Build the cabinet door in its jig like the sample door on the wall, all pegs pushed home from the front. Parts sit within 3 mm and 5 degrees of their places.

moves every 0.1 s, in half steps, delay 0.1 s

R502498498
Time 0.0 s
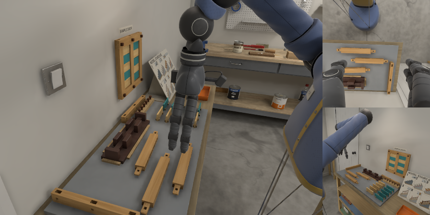C528 R518576377500600500469500405152t500408677i515590678m485590678e553465477

R502496498
R503490496e498494500
R501480496e498482500
R501470496e496472499
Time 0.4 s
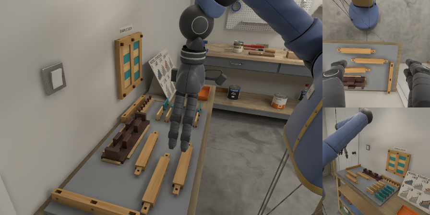C528 R518575377500600500469500405152t500408677i515590678m485590678e553464478

R502462498e496466501
R502454498e498460502
R502446498e502456500
R503446496e502456500
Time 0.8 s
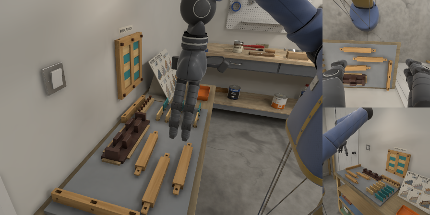C528 R518566377500600500469500405152t500408677i515590678m485590678e553456478

R501452496e500460500
R500456498e498462500
R500458498e498462500
R500460498e498462500
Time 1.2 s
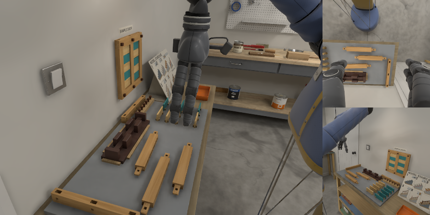C528 R518557377500600500469500405152t500408677i515590678m485590678e554446478

R503458496e498464500
R503462496e496466501
R503460496e496464501
R502456498e498460500
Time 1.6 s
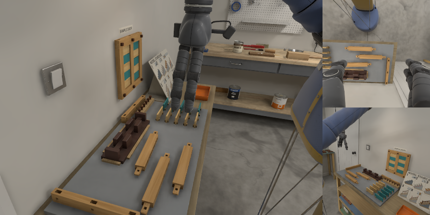C528 R518548377500600500469500405152t500408677i515590678m485590678e554438478

R502456498e498460500
R501456496e498462500
R501460496e498464500
R502458498e498464500
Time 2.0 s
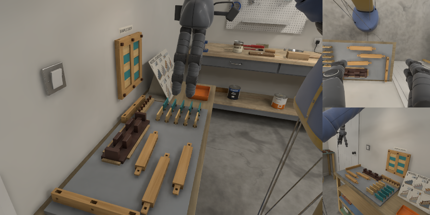C528 R518539377500600500469500405152t500408677i515590678m485590678e554429477

R502460498e498464502
R503460496e498464502
R503460496e496464499
R501458496e496462499
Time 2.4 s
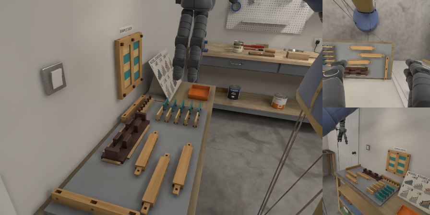C528 R518530377500600500469500405152t500408677i515590678m485590678e554420478

R501456496e498460500
R502456498e498462502
R502456498e498462502
R503460496e496462499
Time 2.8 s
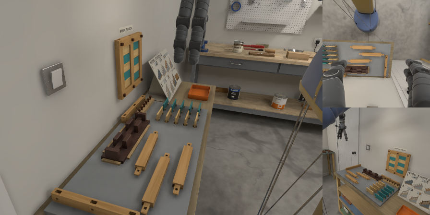C528 R518520377500600500469500405152t500408677i515590678m485590678e554411478

R503466496e494464499
R503474496e494474501
R502484498e496488501
R502494498
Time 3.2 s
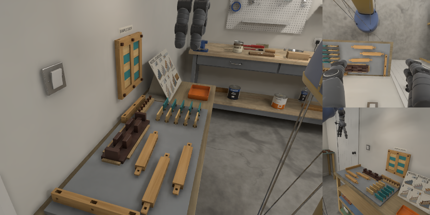C528 R518514377500600500469500405152t500408677i515590678m485590678e553403477

hold
hold
hold
B500502500
B498511501
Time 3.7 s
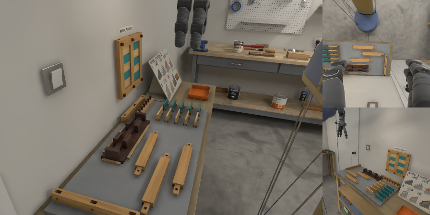C528 R518514377500600500469500405152t500408677i515590678m485590678e553402478

R501498494 B494526503
B491539505
B490546506
B490546506
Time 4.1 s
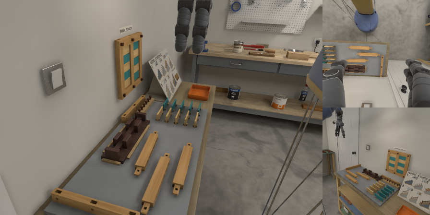C528 R517514363500600500470500405152t500408677i515590678m485590678e551403465

B492538505
B495525503
hold
hold
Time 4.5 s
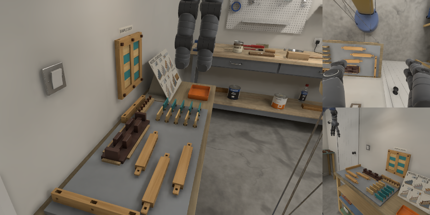C528 R516514344500600501471501404152t500408677i515590678m485590678e549402449

hold
hold
hold
hold
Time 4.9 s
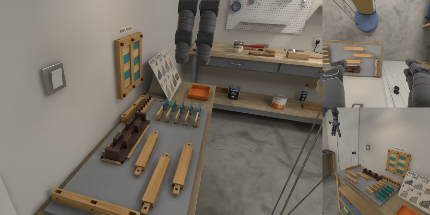C528 R516514348500600500471500404152t500408677i515590678m485590678e549403448

hold
hold
hold
hold
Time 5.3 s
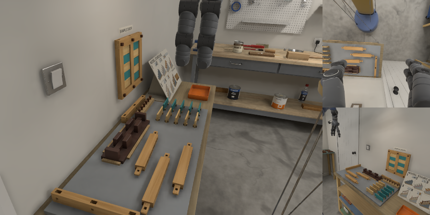C528 R516514346500600500471500404152t500408677i515590678m485590678e549402448

R500506512t500505500i500495500m500495500
R498516530500500502500
R492532558499500504500t500504500i500496500m500496500
R487544583499500506500t500504500i500497500m500497500
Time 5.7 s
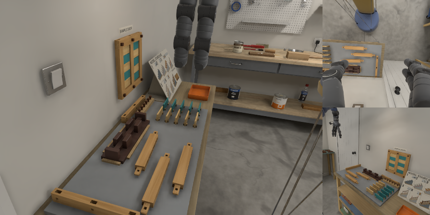C528 R515517351499600500471500404150t500413677i515585678m485585678e549404452

R483552599496500507500t500505502i500496501m500496501e507530593
R485554603496498507500t500501500i500498500m500498500e512530599
R487554603498498508500t500504501i500497501m500497501e513534597
R485554601499500506500t500511502i500492502m500492502e515538593
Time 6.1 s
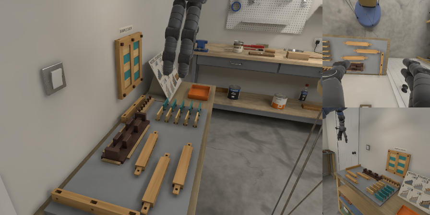C528 R511528373494600497472496404143t500417678i515582679m485582679e550410471

R483554599499500506500t500501500i500499500m500499500e518540592
R483554601499500506500t500504500i500496500m500496500e522542590
R483554601499500506500t500493497i500505498m500505498e526544591
R483556601499500506500e529546588
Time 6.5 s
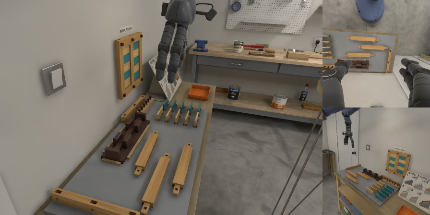C528 R508539393490599496473494404134t500421679i515578680m485578680e554418491

R483554603500500508500e533546587
R485554603500500508500t500498500e535550585
R485554601499500506500e540550584
R483554601499498506500e542550580
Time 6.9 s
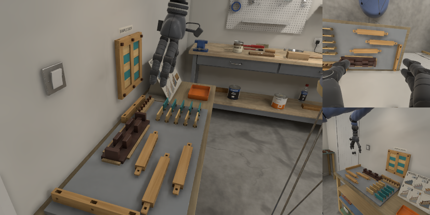C528 R503553419485599494473491404144t500416676i515582678m485582678e561427510

R483554601499498506500e545550577
R483554601499500506500e548550573
R483554601499500506500e549554569
R483554601498500508500e553554568
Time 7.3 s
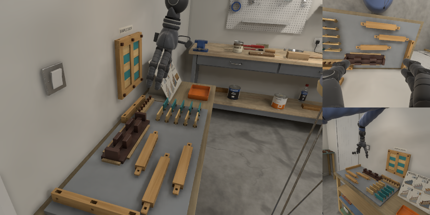C528 R499566442482598493475488404144t500416677i515582678m485582678e571438526

R483554603500500508500e554552564
R485554603501500506500e553550558
R483554601499500506500e552552554
R483554601498500508500e553548550
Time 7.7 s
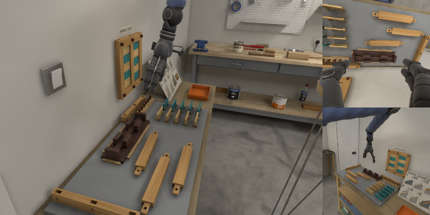C528 R495578465478597491476486404144t500416677i515582678m485582678e582448540

R483552603498500508500e548548543
R485554603499500506500e549546541
R483554601498500508500e546546536
R485554601500500508500e541546531
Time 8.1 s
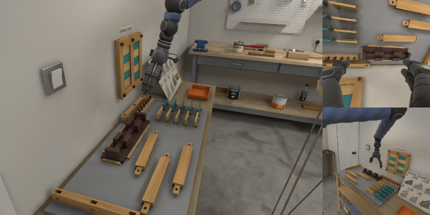C528 R491591488474596489477483404144t500416677i515582678m485582678e593458549

R483554601500500508500e534546525
R483554603498500508500e532544523
R483554603498500508500e528544520
R483552601498500508500e519542514
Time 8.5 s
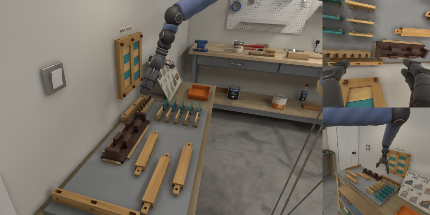C528 R487604511469594488478480404144t500416677i515582678m485582678e601466555

R483552601500500508500
R485554601500500508500
R482552598498500508500
R480552596498500508500
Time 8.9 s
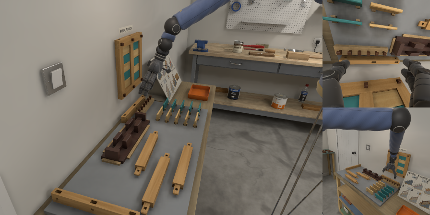C528 R483616533465593486480478404144t500416677i515582678m485582678e605475558

R477550581
R477546563501502504500
R479532534e491566496
R485516515e498558498
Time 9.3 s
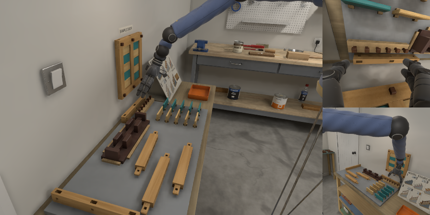C528 R478627550462591485480477405144t500416677i515582678m485582678e603485557

R497506505
hold
hold
hold
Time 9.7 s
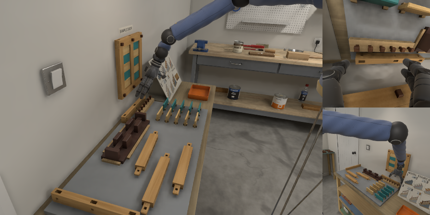C528 R477629552462591486480477405144t500416677i515582678m485582678e603491557

hold
hold
R501494496
R499492494
hold
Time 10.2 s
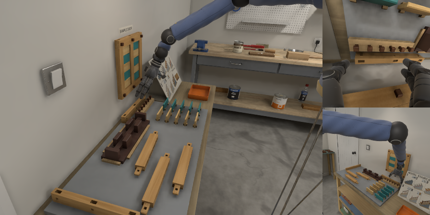C528 R476629551461591486480477405144t500416677i515582678m485582678e603491557

hold
R501498496
R496506497
R490516500
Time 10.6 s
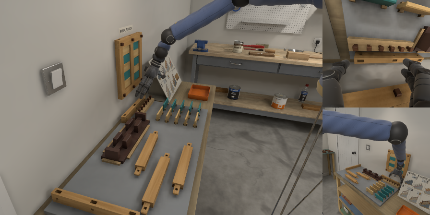C528 R476629551461591486480477405144t500416677i515582678m485582678e603491557

R484528501
R482534500
R487530495
R494522489
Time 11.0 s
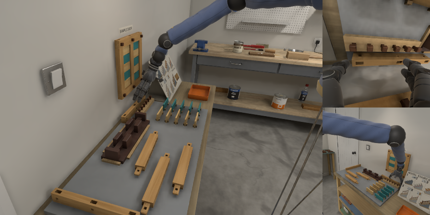C528 R472636552462591486480477405144t500416677i515582678m485582678e598495554

R498510479
R494500470500500502500t500505500i500496500m500496500
R488496450t500502500i500488500m500488500e480504488
R483498433i500488500m500488500
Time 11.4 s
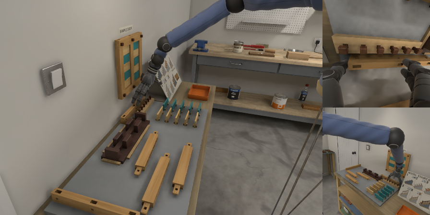C528 R471639547461591486480477405140t500418677i515580678m485580678e597498553

R476496419i500489500m500489500
R476496411498498502500t500504501i500501500m500501500
R475496407496498501500t500514503i500497502m500497502e466512479
R477498405t500524504i500490502m500490502e462510476
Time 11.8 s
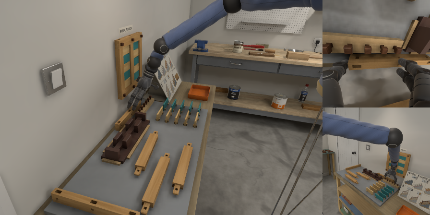C528 R466639532461591485481476405130t500417676i515569678m485569678e591498550

R475496407496498501500t500529503i500483502m500483502e464516476
R475496405i500486501m500486501e463516474
R475496407498500502500t500520498i500484499m500484499e461514471
R475498407498500502500t500514497i500487498m500488498e458514469
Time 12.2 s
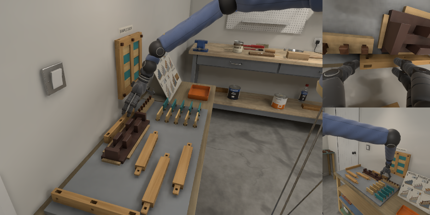C528 R460639512461590482482473405091t500443680i515557680m485556680e584500546

R478498410498498502500t500509496i500490497m500491497
R479498414498498502500t500486498i500511499m500512499
R482496437t500474498i500520500m500521500
R490496461498500500500t500473498m500519500
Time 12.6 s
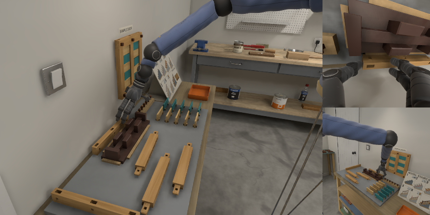C528 R454639491460589480483472406083t500446677i515551678m485551679e577502540

Rt500483497
Rt500498500
R502496498t500506502m500501500
R499496496500504500500t500503502i500505500m500504500
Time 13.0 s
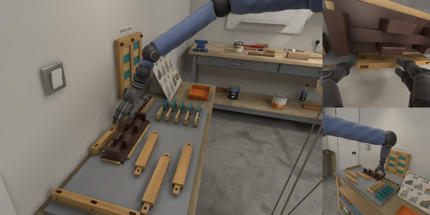C528 R453639488460589480483471406115t500427675i515565678m485565678e575503538

R497496495502510500500m500504500
R493496494502516500500
R491496492502522500500
R490498490502522498500
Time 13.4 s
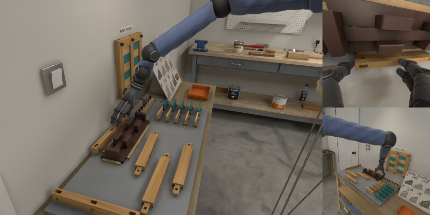C528 R452638488458590484474472408117t500429677i515569679m485569678e574503538

R490498488504520499500
R490496481507514497500
R492498472507506497500
R489498457504500499500e464502468
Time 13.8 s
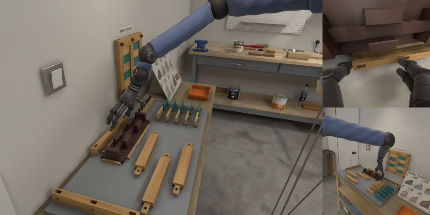C528 R450639485458591492462475411119t500428677i515569678m485569678e571505535

R487500444502496498500t500502500
R484500429i500499500
R482498421502496500500t500504500i500498500
R480496418502496500500e458510455
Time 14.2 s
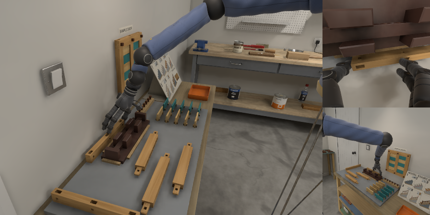C528 R446639473459591493464476410121t500427676i515571678m485569678e564505529

R480498418500496500500t500505501i500497500e457506452
R479498416500494500500i500496500
R481496416t500505501
R482496421500496500500t500506501i500495501
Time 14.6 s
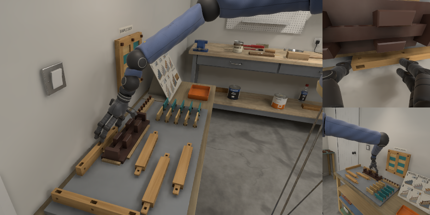C528 R441639456460591491467477408121t500427676i515572678m485569678e555507519

R483498427500496500500e469510455
R488496442t500506501i500494501e473504462
R492496461500498500500i500493501
R498498481
